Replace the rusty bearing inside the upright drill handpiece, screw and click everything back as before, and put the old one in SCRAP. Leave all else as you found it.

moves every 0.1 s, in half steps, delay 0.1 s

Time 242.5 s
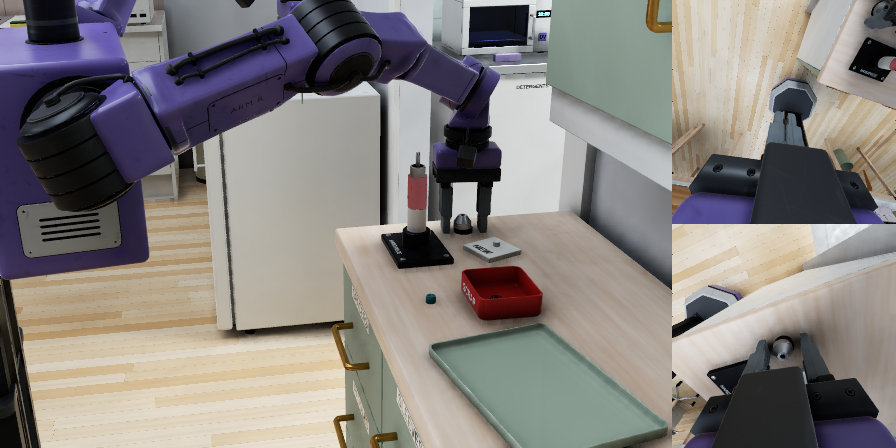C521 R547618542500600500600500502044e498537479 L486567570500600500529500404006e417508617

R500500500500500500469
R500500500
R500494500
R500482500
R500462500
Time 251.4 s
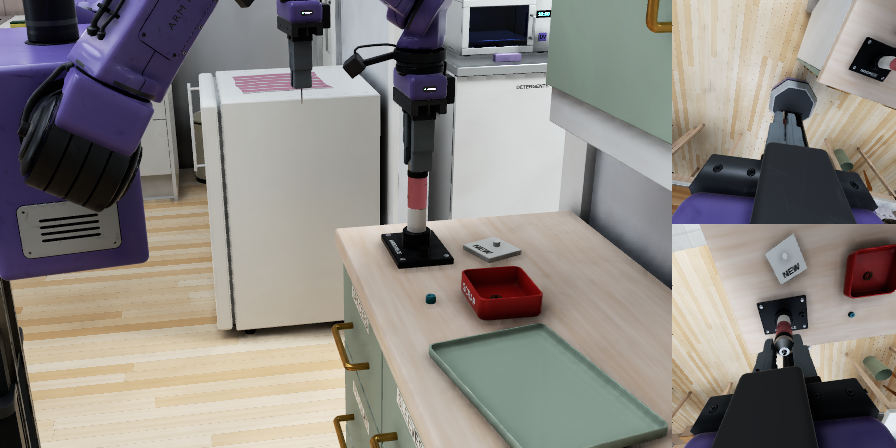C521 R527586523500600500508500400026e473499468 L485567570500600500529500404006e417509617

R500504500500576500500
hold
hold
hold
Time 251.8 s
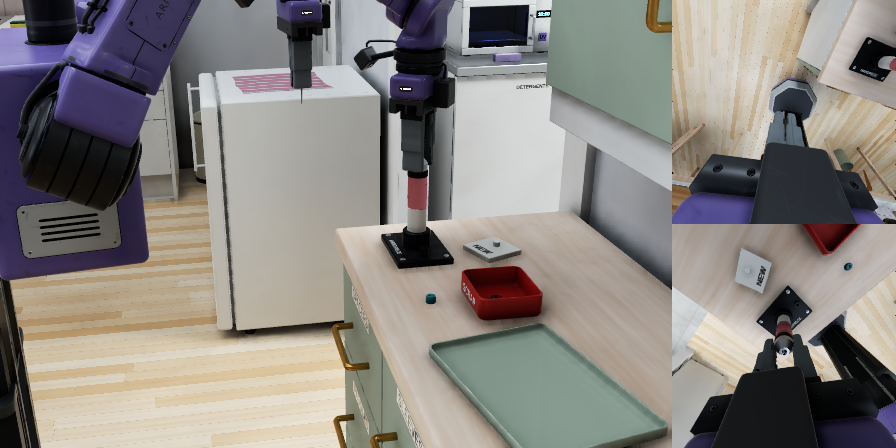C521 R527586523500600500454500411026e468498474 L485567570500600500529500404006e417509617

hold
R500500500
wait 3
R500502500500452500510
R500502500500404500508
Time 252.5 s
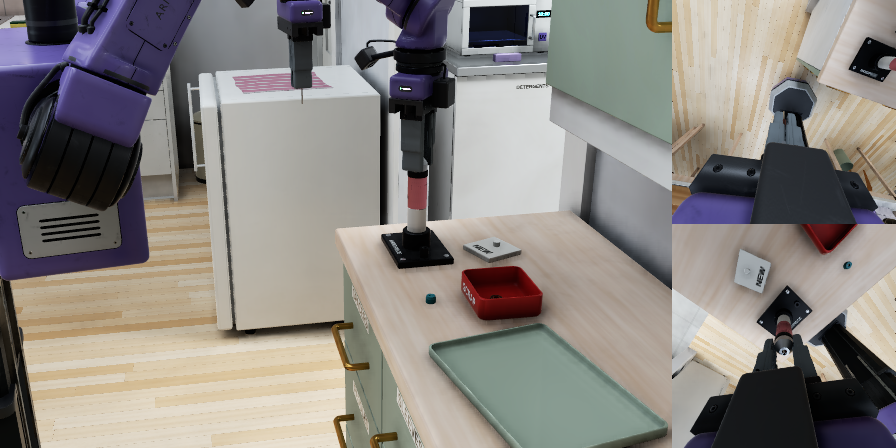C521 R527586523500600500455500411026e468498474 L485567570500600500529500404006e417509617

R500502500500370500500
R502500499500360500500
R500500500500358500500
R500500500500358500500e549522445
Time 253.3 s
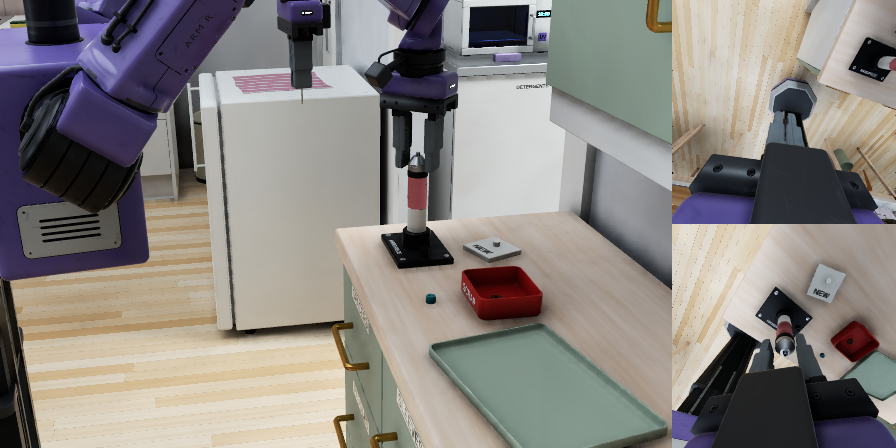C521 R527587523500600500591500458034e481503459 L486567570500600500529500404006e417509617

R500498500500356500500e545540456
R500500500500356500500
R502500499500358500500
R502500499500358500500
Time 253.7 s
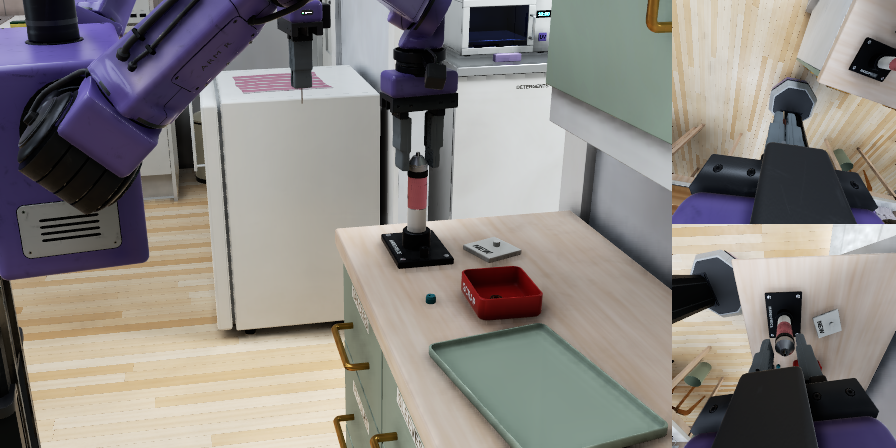C521 R527587523500600500591500541034e489509451 L485567570500600500529500404006e417509617

R500500500500358500500e536550471
R500500500500358500500
R500500500500358500500
R500498500500358500500
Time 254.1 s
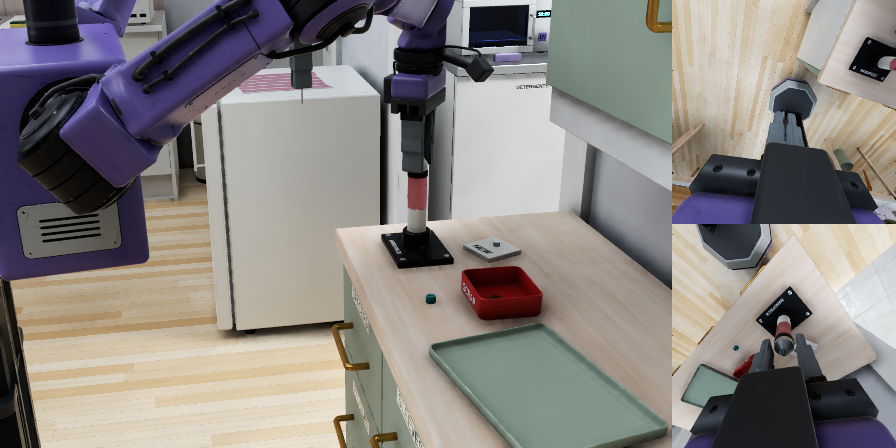C521 R527587523500600500529501596034e495518447 L486567570500600500529500404006e417509617

R499498498500358500500e528552481
R499500498500358500500
R500500500500356500500
R500500500500360500500
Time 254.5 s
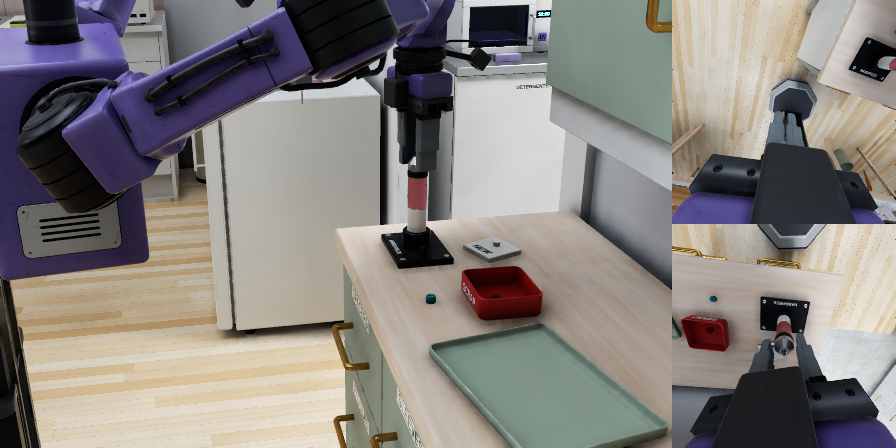C521 R527586523500600499447501585034e500526444 L486567570500600500529500404006e417509617

R500500500500380500500e516542491
R500500500500408500466
R500500500500446500500
R500500500500474500500
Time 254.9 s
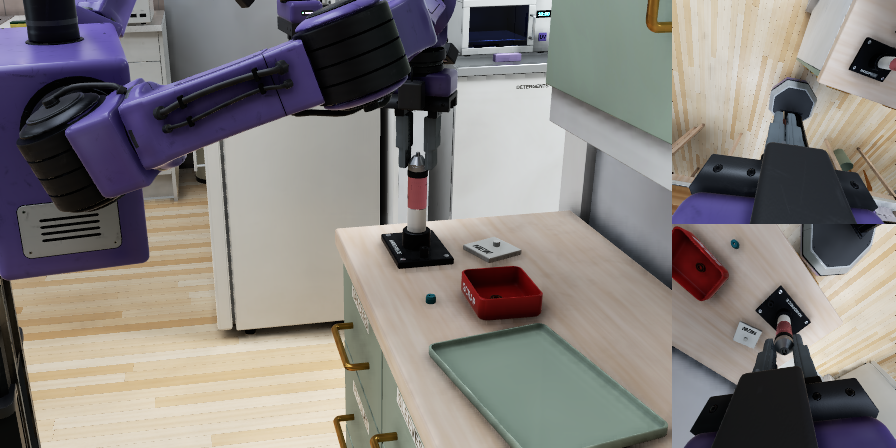C521 R527586523500600500405500532026e503533442 L486567570500600500529500404006e417509617

hold
R500500500500506500500
R500500500500550500500
R500500500500598500500e488468504
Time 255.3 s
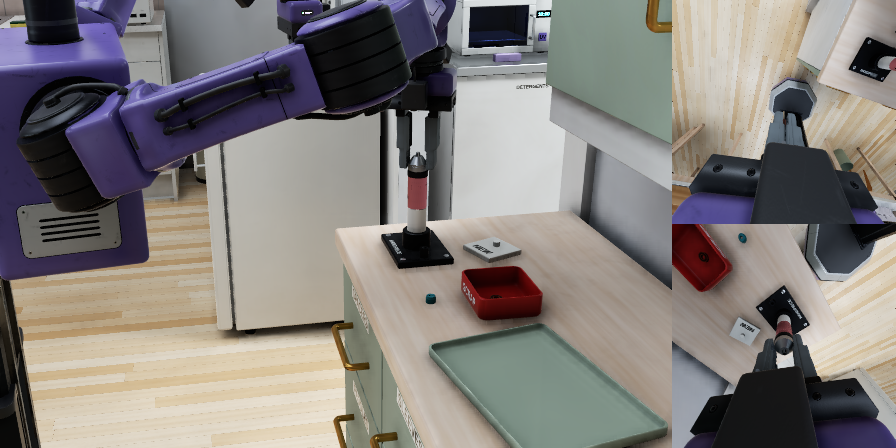C521 R527586523500600500404500528026e503534442 L485567570500600500529500404006e417509617

R500500500500632500500
R500500500500646500500
R500500500500650500500e477450510
R500500500500650500500
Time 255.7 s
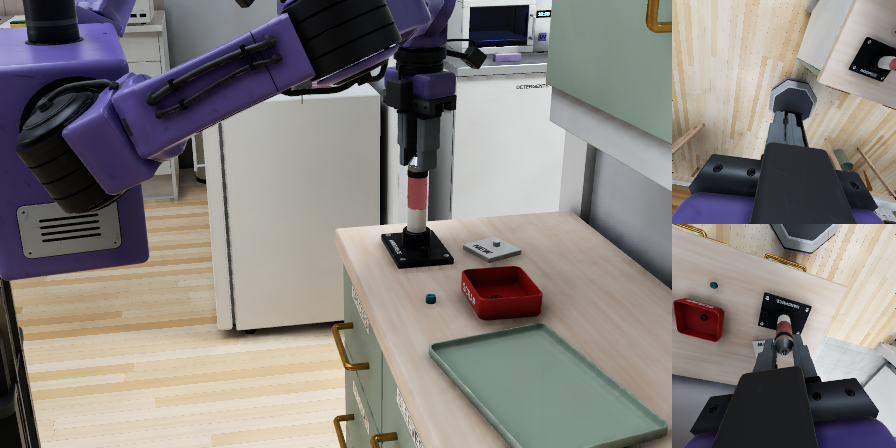C521 R527586523500600500450500587026e501527443 L485567570500600500529500404006e417509617

R498500501500650500500
R498500501500650500500e470450517
R498500501500650500500
R498500501500648500500
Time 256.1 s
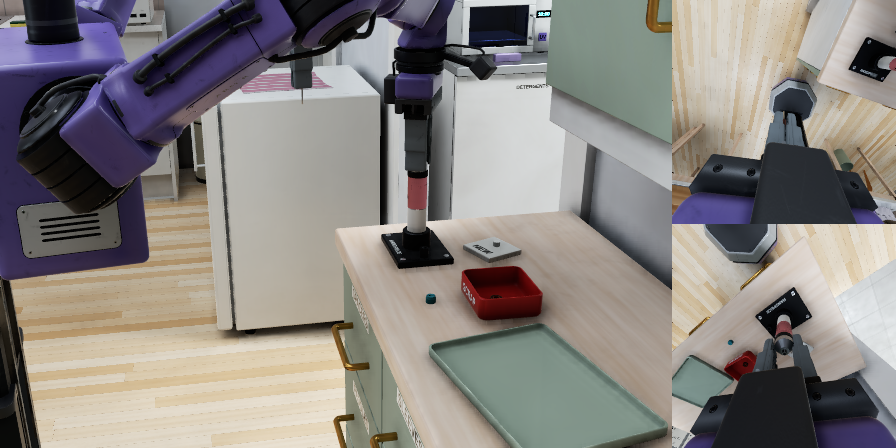C521 R527586523500600500537500593026e496519446 L486567570500600500529500404006e417508617

R498500501500648500500
R498500501500650500500e461454532
R498500501500650500500
R498500501500650500500
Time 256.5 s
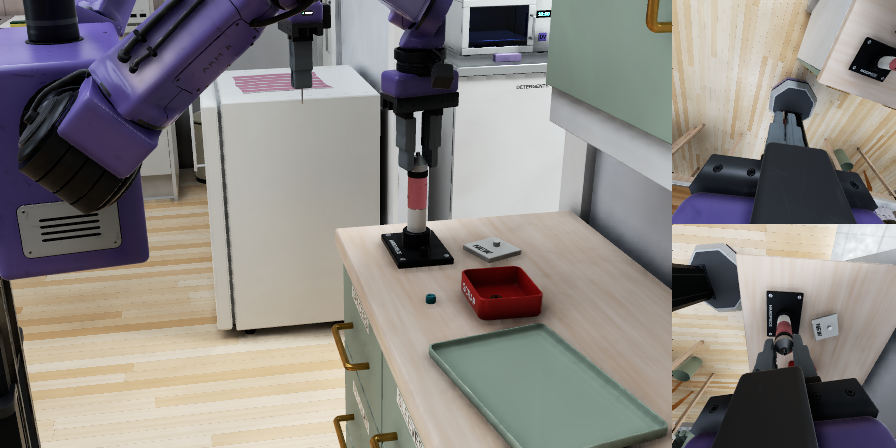C521 R527586523500600500596500529026e490510451 L486567569500600500529500404006e417508617

R498502501500648500500
R498502501498648501500e453466548
R498502501498650501500
R498502501498650501500
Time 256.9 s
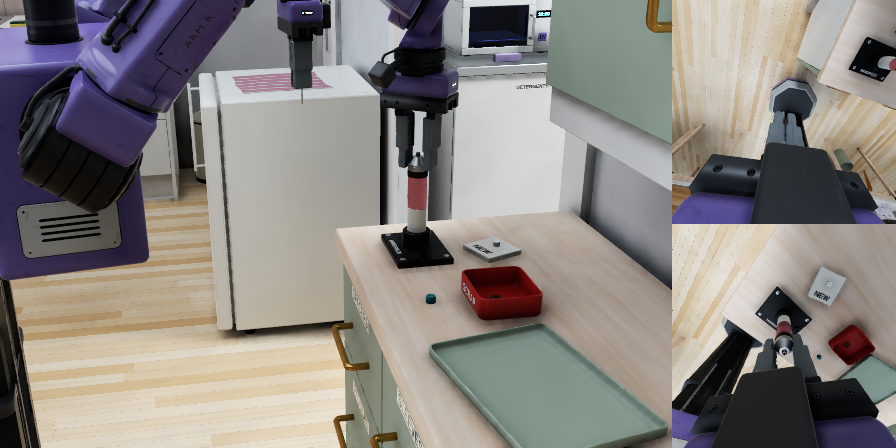C521 R527586523500600500583500444026e482503458 L485567570500600500529500404006e417508617

R498502501499650498500e453480553
R500502500499648498500
R500502500499648498500
R500502500498640501500
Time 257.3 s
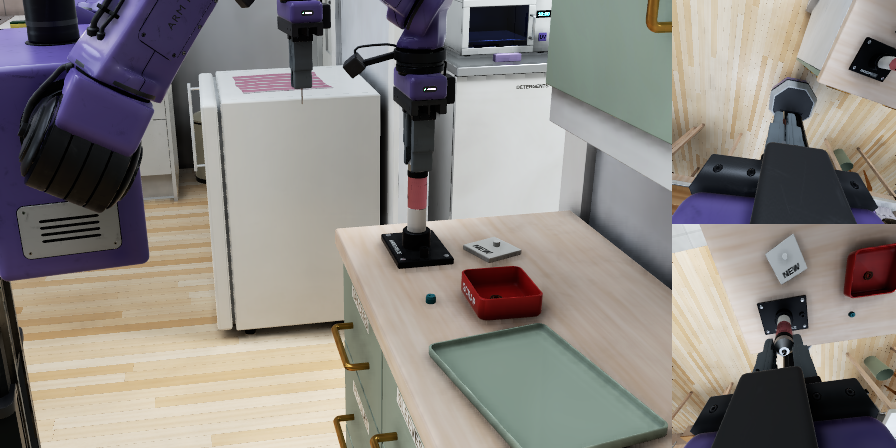C521 R527586523500600500507500400026e474499467 L485567570500600500529500404006e417509617

R500502500498600501500
R500502500500552500500
hold
hold
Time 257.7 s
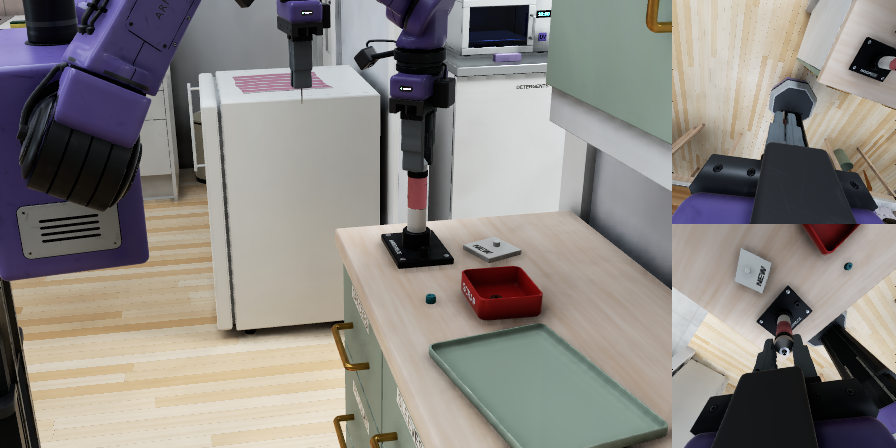C521 R527586523500600500454500411026e468498474 L485567570500600500529500404006e417509617

hold
R500502500500452500510
R498502501500404500508
R500500500500368500500
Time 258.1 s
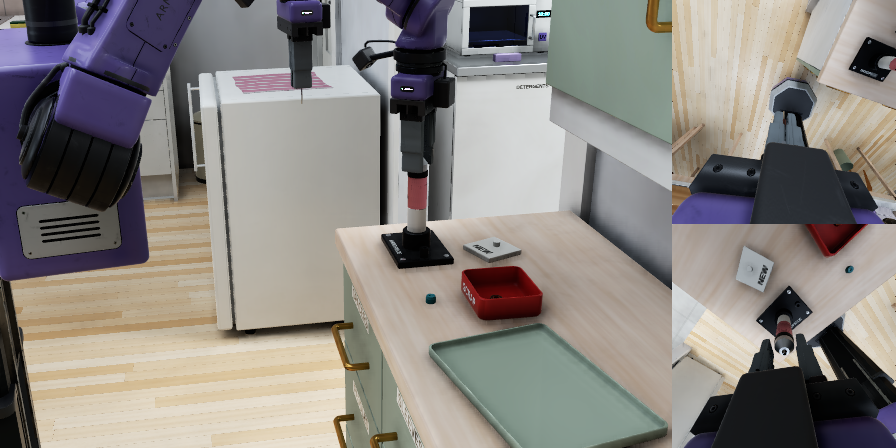C521 R527587523500600500466500406036e468498473 L485567570500600500529500404006e417509617

R502498499500360500500
R502498499500358500500e549516445
R500500500500358500500
R500500500500356500500
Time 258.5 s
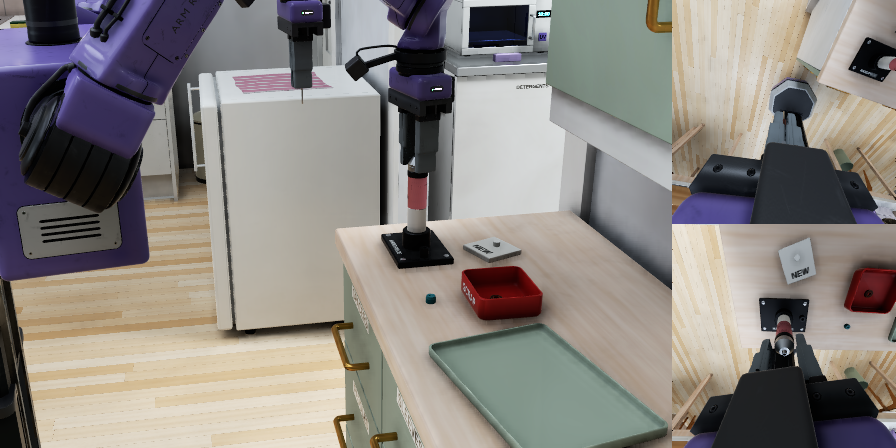C521 R527587523500600500547500412034e475500465 L486567570500600500529500404006e417509617

R500500500500356500500
R500500500500358500500e547534452
R500500500500358500500
R500500500500358500500
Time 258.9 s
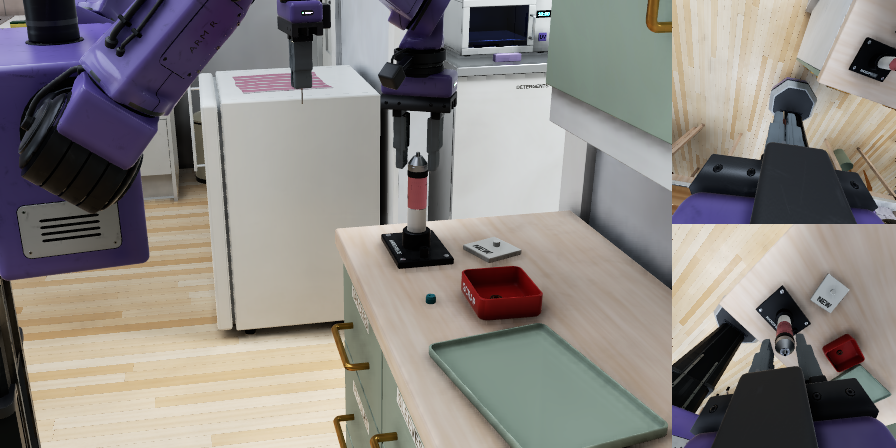C521 R527587523500600500598500478034e483504457 L486567570500600500529500404006e417509617

R500500500500358500500
R500500500500358500500e539546463
R500500500502358499500
R500500500502358499500
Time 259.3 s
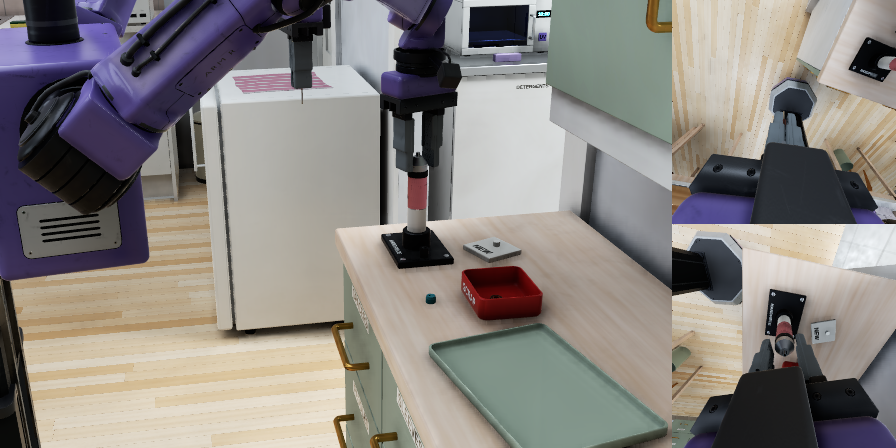C521 R527587523500600500580500559034e491511450 L485567570500600500529500404006e417509617

R500500500500358500500
R499500498500358500500e532550479
R500500500500358500500
R500500500500358500500
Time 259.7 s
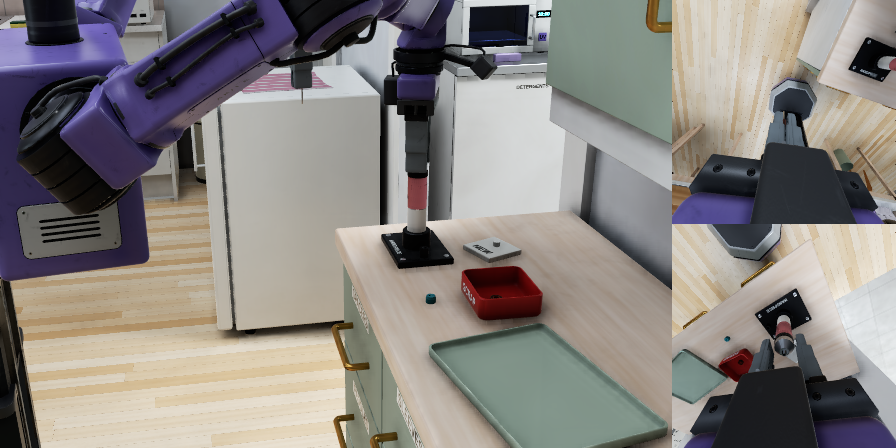C521 R527587523500600500508500600034e497519446 L486567570500600500529500404006e417509617

R500500500500356500500e525550486
R500500500500356500500
R500500500500360500500
R500500500500382500500e518544494
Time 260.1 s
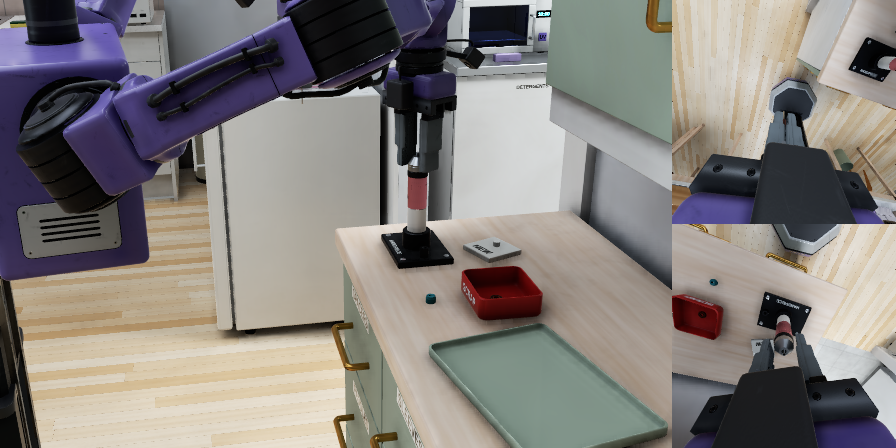C521 R527587523500600500430500571034e501528443 L486567570500600500529500404006e417509617

R500500500500408500466
R500500500500444500500
hold
hold
